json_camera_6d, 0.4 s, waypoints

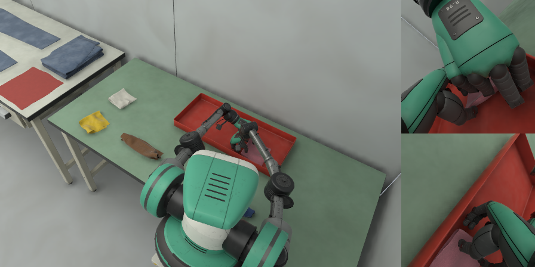R 216 87 1579, 42 60 68, -77 -16 62, 28, tips 16 25 124, 23 69 125, 6 69 125, -10 40 66, -21 39 60. L 265 38 1622, 37 70 61, -76 -14 63, 28, tips 15 -26 124, 24 -69 125, 6 -69 125, -10 -40 66, -21 -39 59. Base. Camera 1274, 3 -65 -76
{"right": {"position": [0.216, 0.087, 1.579], "rotation": [-0.479, 0.782, -0.398, -0.771, -0.159, 0.616], "gripper": 0.028, "thumb": [0.016, 0.025, 0.124], "index": [0.023, 0.069, 0.125], "middle": [0.006, 0.069, 0.125], "ring": [-0.010, 0.040, 0.066], "little": [-0.021, 0.039, 0.060]}, "left": {"position": [0.265, 0.038, 1.622], "rotation": [-0.527, 0.700, -0.481, -0.764, -0.144, 0.629], "gripper": 0.028, "thumb": [0.015, -0.026, 0.124], "index": [0.024, -0.069, 0.125], "middle": [0.006, -0.069, 0.125], "ring": [-0.010, -0.040, 0.066], "little": [-0.021, -0.039, 0.059]}, "base": [0.000, 0.000, 0.000]}

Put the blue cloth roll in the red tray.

{"right": {"position": [0.213, 0.071, 1.562], "rotation": [-0.487, 0.783, -0.387, -0.782, -0.194, 0.592], "gripper": 0.072, "thumb": [0.015, 0.001, 0.124], "index": [0.024, 0.092, 0.125], "middle": [0.006, 0.092, 0.125], "ring": [-0.010, 0.040, 0.065], "little": [-0.021, 0.039, 0.060]}, "left": {"position": [0.263, 0.023, 1.607], "rotation": [-0.532, 0.702, -0.473, -0.776, -0.180, 0.605], "gripper": 0.070, "thumb": [0.015, -0.002, 0.124], "index": [0.024, -0.092, 0.125], "middle": [0.006, -0.091, 0.125], "ring": [-0.010, -0.040, 0.066], "little": [-0.021, -0.039, 0.059]}, "base": [0.000, 0.000, 0.000]}
